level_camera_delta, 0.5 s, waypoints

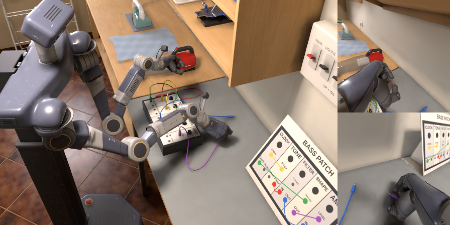R 206 1165 1146, 25 87 43, 86 0 -50, 9, tips 17 30 106, 18 64 108, 7 44 74, -10 40 66, -21 39 60. L 43 981 1380, 78 62 -8, -10 0 -99, 9, tips 18 -30 106, 18 -64 107, 6 -43 74, -10 -40 66, -21 -39 59. Base. Camera 2053, -2 67 74, 100 3 0

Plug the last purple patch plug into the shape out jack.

R512532489499509500501t501500500i499500499m500500499r500500500l500500500 L500500500500500500501t500500500i500500500m500500500r500500499l500500500 B500500500
